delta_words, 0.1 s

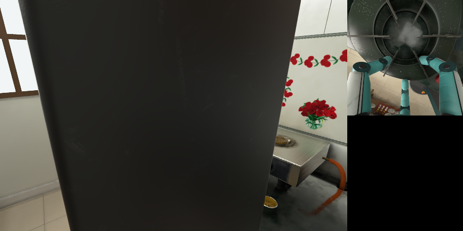R -126 434 911, 5 99 10, 59 5 -80, 70, tips 0 -42 153, 38 22 152, -38 22 152. Base. Camera 503, 0 30 95, 100 0 0

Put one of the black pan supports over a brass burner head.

R up 57 tipaway 1 cw 2 close 15t500518495i477487493m521488494
